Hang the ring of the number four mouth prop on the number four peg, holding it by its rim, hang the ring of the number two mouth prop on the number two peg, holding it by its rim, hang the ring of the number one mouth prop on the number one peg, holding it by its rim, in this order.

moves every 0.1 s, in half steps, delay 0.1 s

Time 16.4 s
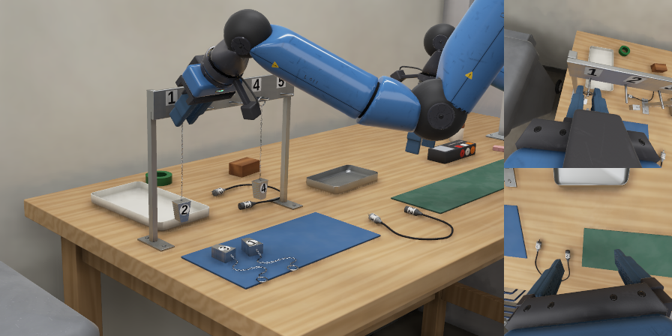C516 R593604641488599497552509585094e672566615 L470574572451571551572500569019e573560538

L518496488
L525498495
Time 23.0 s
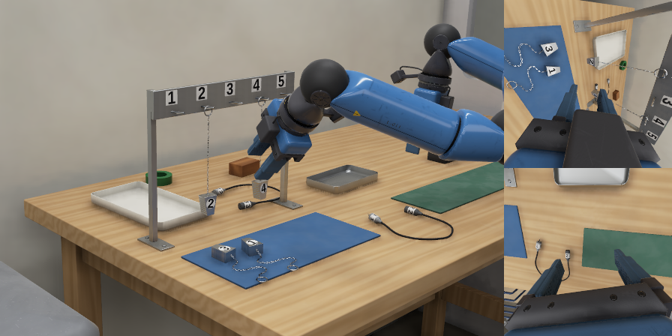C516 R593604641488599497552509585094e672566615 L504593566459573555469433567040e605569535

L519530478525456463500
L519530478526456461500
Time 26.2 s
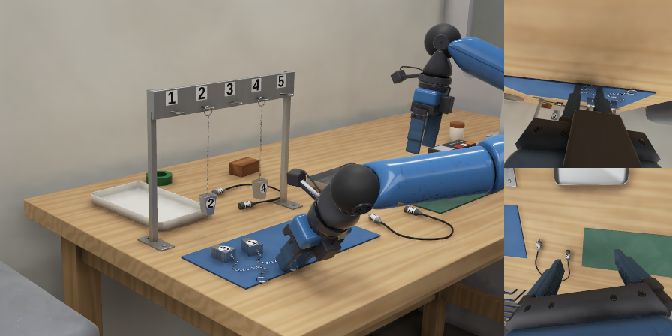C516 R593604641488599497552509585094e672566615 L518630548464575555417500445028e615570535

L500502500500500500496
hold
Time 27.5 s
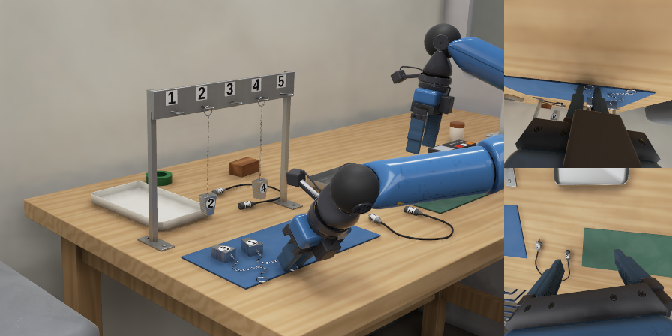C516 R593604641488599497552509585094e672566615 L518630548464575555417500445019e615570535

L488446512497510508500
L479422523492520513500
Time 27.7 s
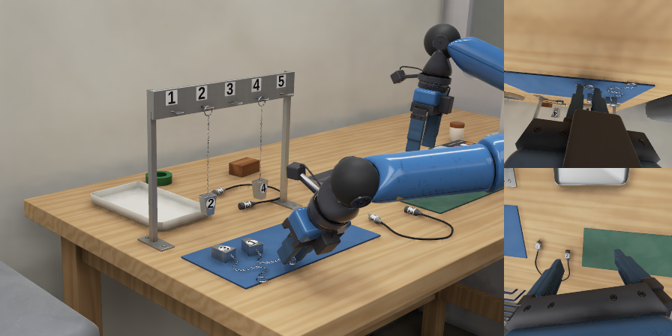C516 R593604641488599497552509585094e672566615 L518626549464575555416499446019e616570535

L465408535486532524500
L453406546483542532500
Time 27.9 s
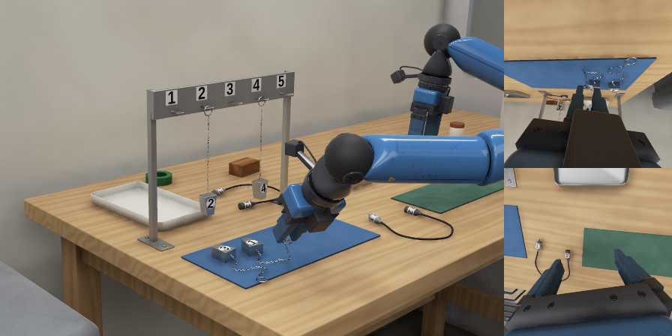C516 R593604641488599497552509585094e672566615 L515617552464575555412491454019e615570535

L448406551481548538500
L449408549478552541500
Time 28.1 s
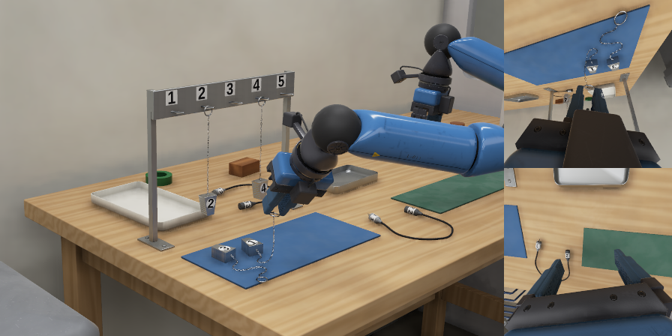C516 R593604641488599497552509585094e672566615 L509606557463574556407476471019e611570534

L458418543478554543500
L469430534478552543500
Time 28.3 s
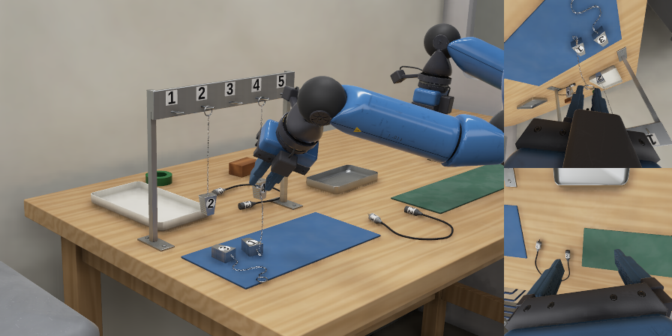C516 R593604641488599497552509585094e672566615 L504596563463573557409459494019e605569534

L483442520478552543500
L495448509478552543500
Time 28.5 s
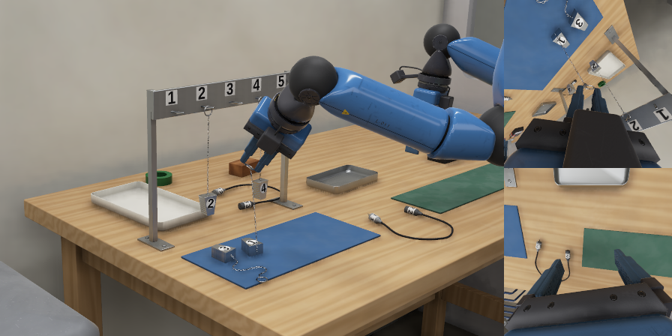C516 R593604641488599497552509585094e672566615 L501589566462572558418445516019e601569534

L495454507478550543500
L489456509477550545500
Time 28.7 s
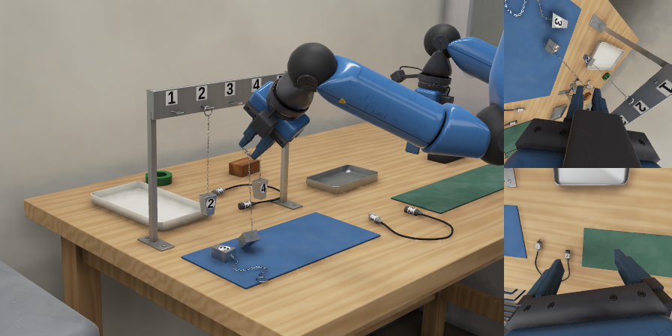C516 R593604641488599497552509585094e672566615 L500584567462571559434434536019e599568534

L478456511477550545500
L468456510476550545500
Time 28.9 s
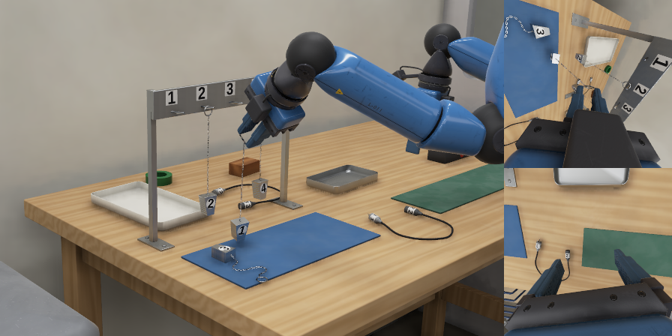C516 R593604641488599497552509585094e672566615 L499579568461570560454428553019e597568534

L465464501476550545500
L467476491476550545500
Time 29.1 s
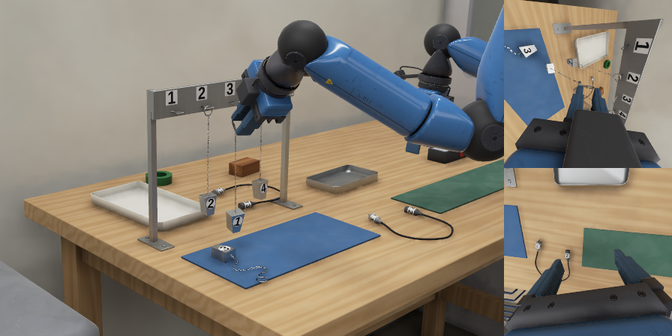C516 R593604641488599497552509585094e672566615 L495574569461569561479428567019e592567534

L463490487475548547500
L459498488477548549500
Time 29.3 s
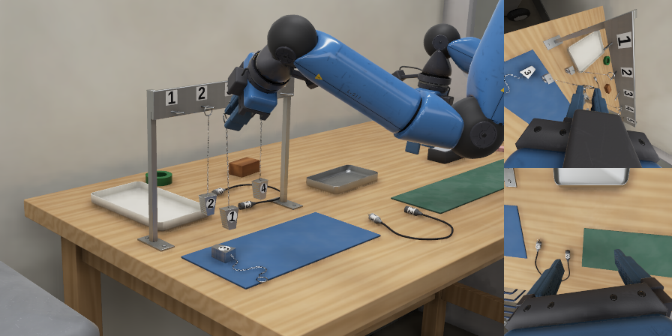C516 R593604641488599497552509585094e672566615 L491572568461568562505434575019e588566534

L457502490475548549500
L457502492475546547500
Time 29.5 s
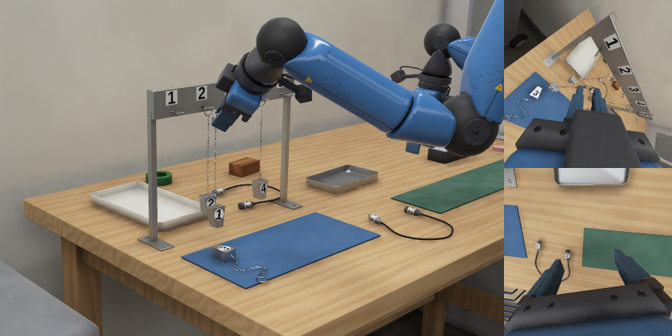C516 R593604641488599497552509585094e672566615 L486573567460566564531444577019e584565533

L462500495478540543500
L468500496481534538500
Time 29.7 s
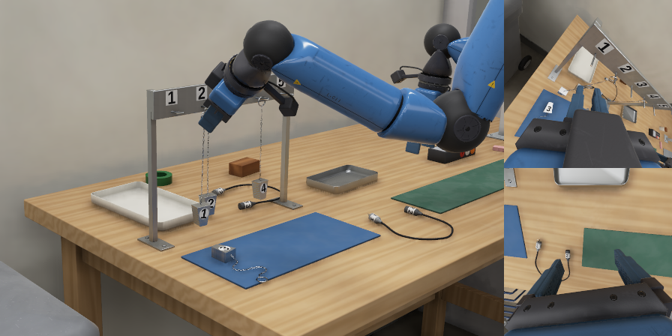C516 R593604641488599497552509585094e672566615 L481573566460565565552458574019e580563533

L478500499486524526500
L488498502492516517500
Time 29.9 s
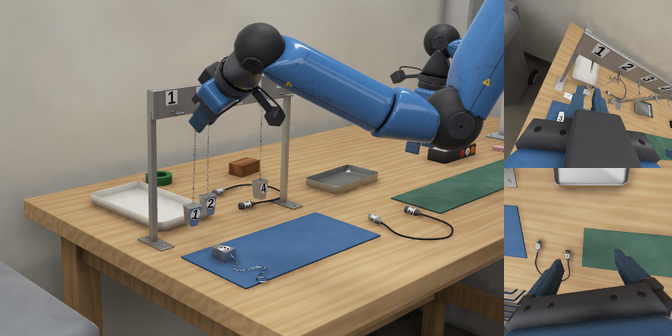C516 R593604641488599497552509585094e672566615 L478573566459564565566471570019e578562532

L495498505
L497498504
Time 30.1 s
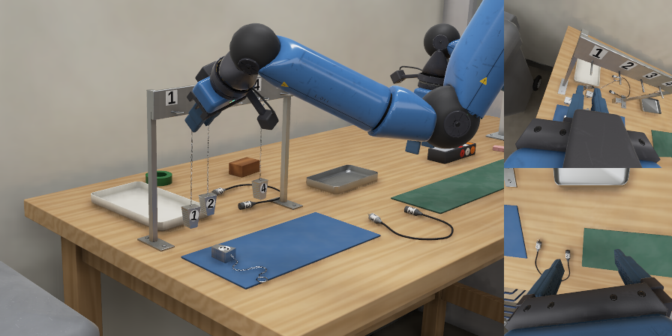C516 R593604641488599497552509585094e672566615 L477573566459564566570476567019e577561532

hold
hold
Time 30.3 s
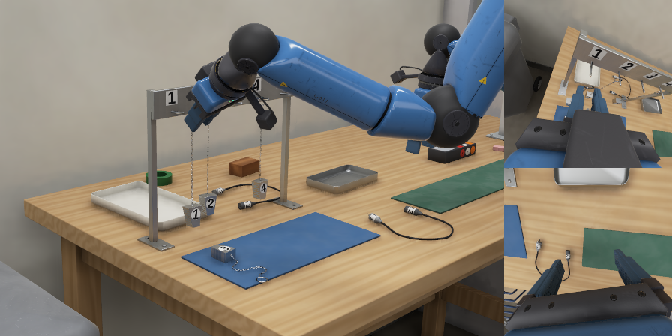C516 R593604641488599497552509585094e672566615 L477573566459564566570476567019e576561532

hold
hold
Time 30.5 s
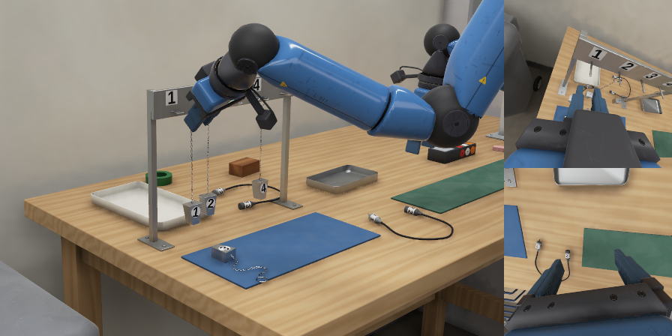C516 R593604641488599497552509585094e672566615 L476573566459564566570476567019e576561533

hold
hold
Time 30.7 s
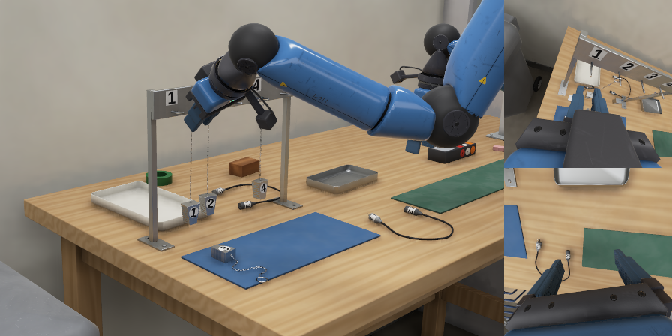C516 R593604641488599497552509585094e672566615 L476573566459564566570476567019e576561533

hold
hold
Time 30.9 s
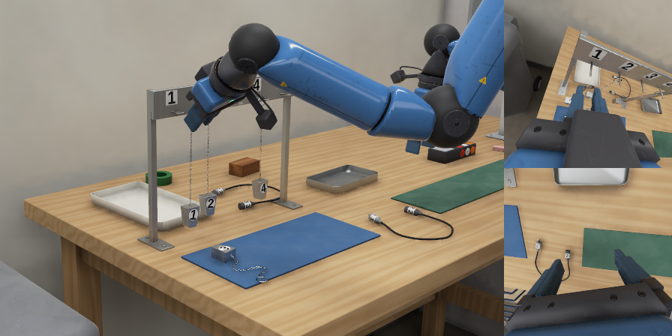C516 R593604641488599497552509585094e672566615 L477573566459564566570476567019e576561532

hold
hold
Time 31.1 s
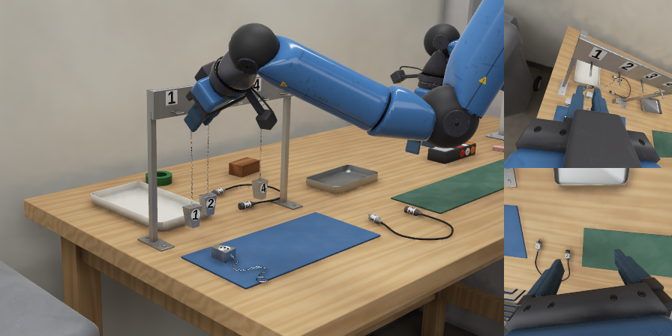C516 R593604641488599497552509585094e672566615 L476573566459564566570476567019e576561532

hold
hold
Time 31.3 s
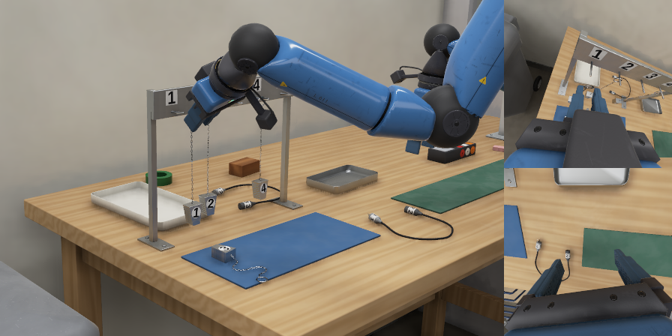C516 R593604641488599497552509585094e672566615 L476573566459564566570476567019e576561532

hold
hold
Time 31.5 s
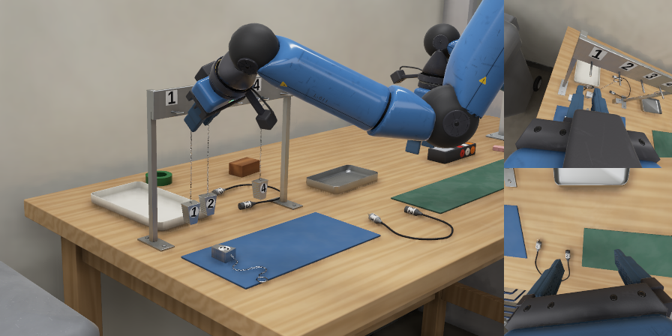C516 R593604641488599497552509585094e672566615 L477573566459564566570476567019e576561532

L498496502
L495496505
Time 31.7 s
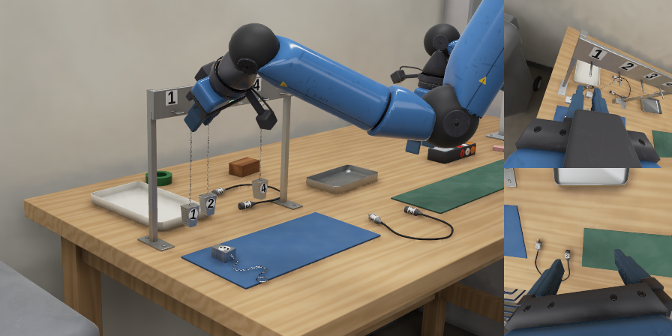C516 R593604641488599497552509585094e672566615 L476573566459564566570476567019e576561532

L490498511
L486498514
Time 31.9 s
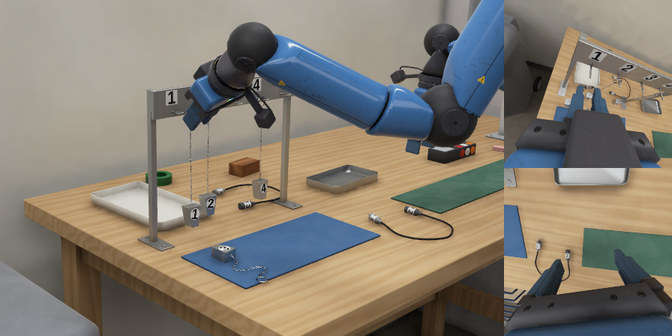C516 R593604641488599497552509585094e672566615 L476573567459564566570476567019e576561533

L486498516
L486500516
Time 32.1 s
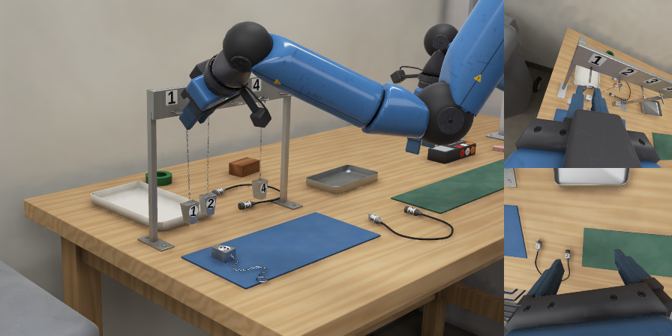C516 R593604641488599497552509585094e672566615 L474573569459564566570476567019e574560533

L486500516500500502500
L486500514
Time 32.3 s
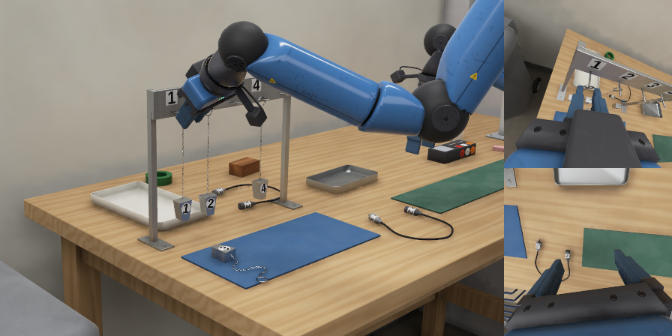C516 R593604641488599497552509585094e672566615 L472573571459564566570476567019e573560534

L488502512
L490504511
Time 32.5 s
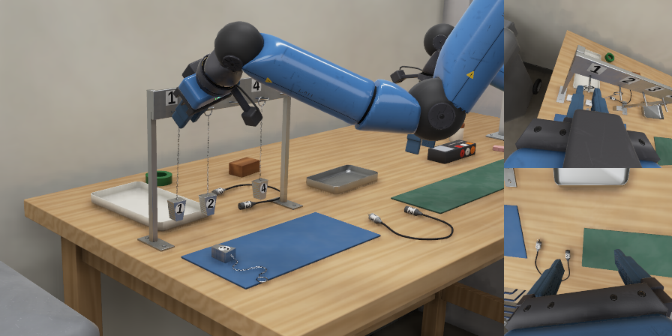C516 R593604641488599497552509585094e672566615 L470574572459564565570476567019e572559534

L495504507
L498504502
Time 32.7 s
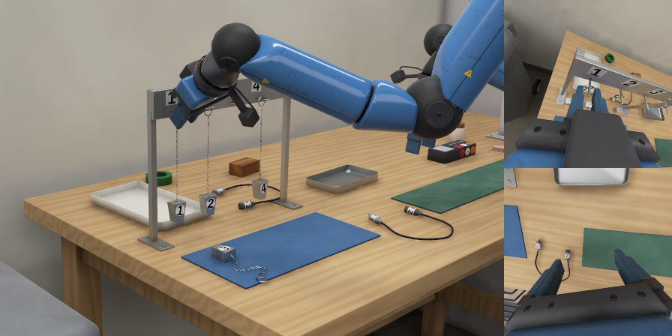C516 R593604641488599497552509585094e672566615 L469574574459563565570476567019e571558535

hold
hold
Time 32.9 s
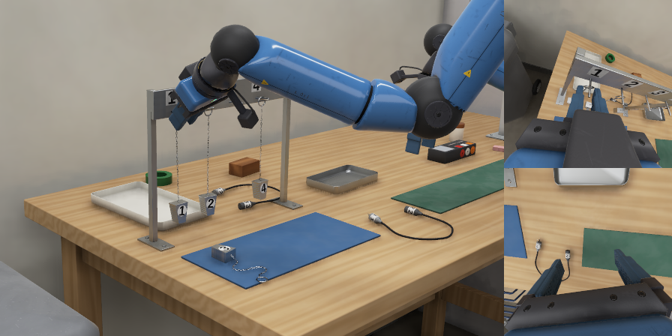C516 R593604641488599497552509585094e672566615 L469575574459564565570476567019e571558535

hold
L502498500
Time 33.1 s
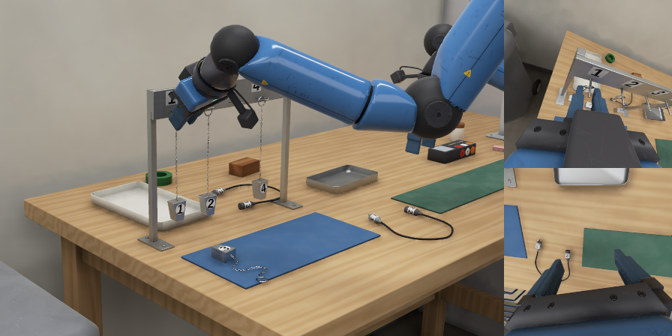C516 R593604641488599497552509585094e672566615 L469575574459563565570476567019e570558535

hold
L502498500500500500527
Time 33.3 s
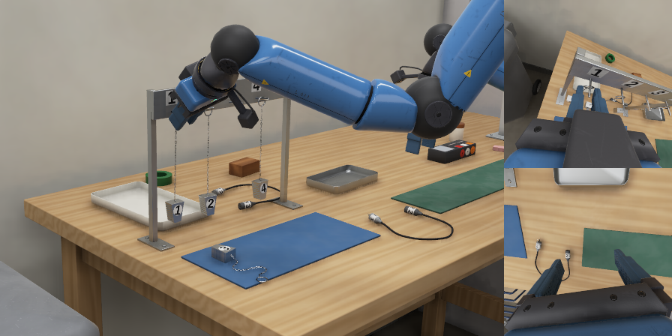C516 R593604641488599497552509585094e672566615 L469575574459563565570476567019e571558535

hold
hold
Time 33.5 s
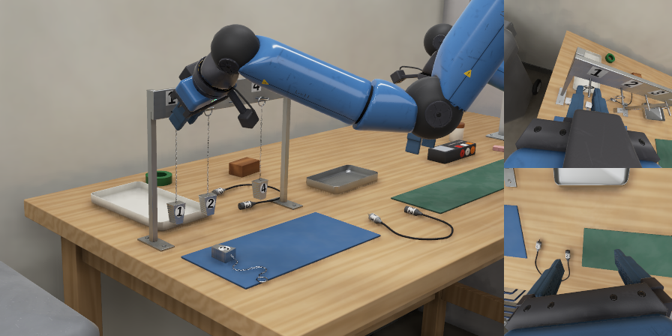C516 R593604641488599497552509585094e672566615 L469575574459564565570476567019e571558535

L500500500
hold
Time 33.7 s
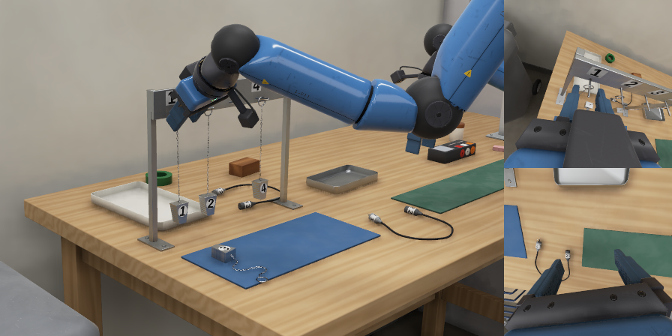C516 R593604641488599497552509585094e672566615 L469575574459564565570476567040e571558535

hold
L503498496
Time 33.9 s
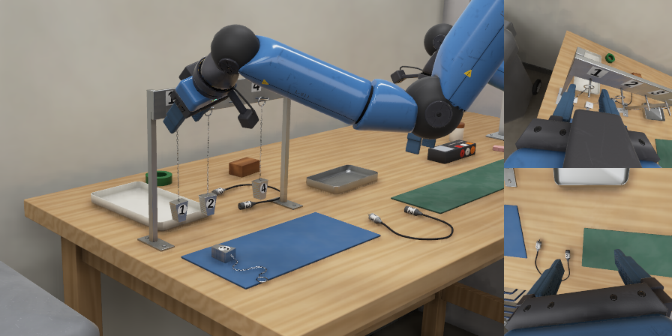C516 R593604641488599497552509585094e672566615 L469575574459563565570476567046e571558535

L509498491
L519500482
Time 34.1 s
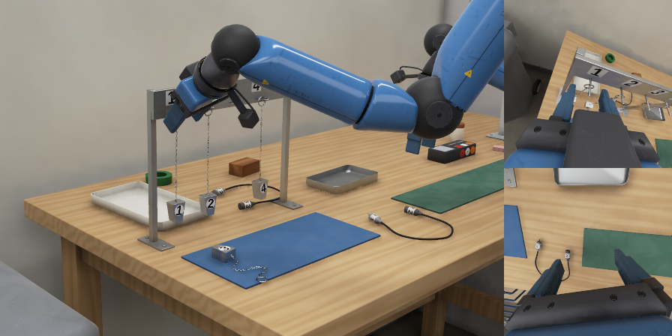C516 R593604641488599497552509585094e672566615 L470575573459563565570476567046e571559535

L528500470
L540498457
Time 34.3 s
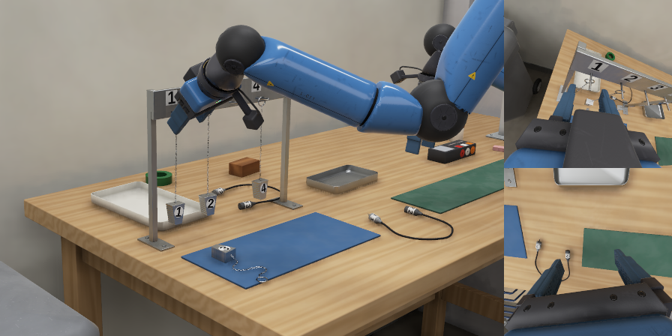C516 R593604641488599497552509585094e672566615 L472575571459564565570476567046e572559534

L552500447
L554500445
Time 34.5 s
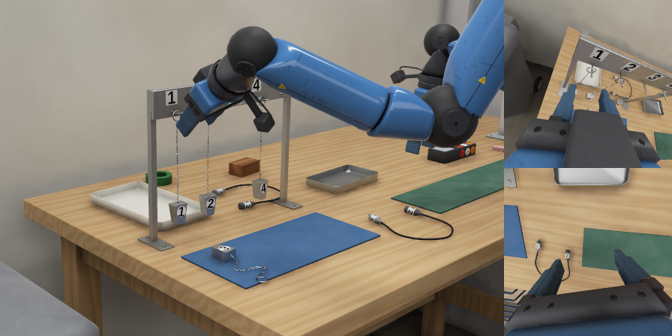C516 R593604641488599497552509585094e672566615 L477575565459563565570476567046e576561533

L547500452
L536500463
